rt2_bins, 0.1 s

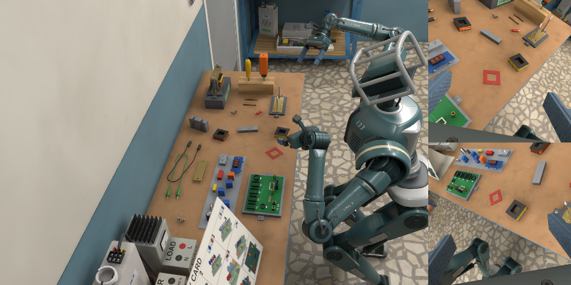R 331 -383 301, 42 67 -62, 62 -71 -34, 110. L 363 86 264, 44 -71 -55, -83 -56 6, 110. Base. Camera 301 1310 1357, 22 -71 -67, -97 -20 -11

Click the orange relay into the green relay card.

0 128 128 128 128 128 128 0 137 129 123 130 130 136 14 128 128 128
